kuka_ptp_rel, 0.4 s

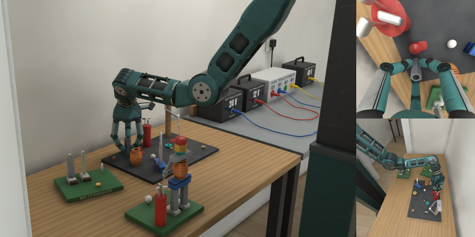R joints -12 26 67 -34 -72 -118, 563 44 42, 0 0 -100, -71 71 0, 17, tips 0 -16 153, 15 9 153, -15 9 153. Torso joints 753. Camera -384 936 606, 60 -72 -34, -77 -64 2

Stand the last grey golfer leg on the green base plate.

PTP_REL {A1 0.00, A2 -0.03, A3 0.07, A4 0.00, A5 -0.03, A6 -0.02}
GRIP(0.1)
SET_thumb({thumb_x 0.0, thumb_y 5.2, thumb_z -2.3})
SET_index({index_x -5.7, index_y -3.1, index_z -3.9})
SET_middle({middle_x 6.0, middle_y -2.7, middle_z -3.6})
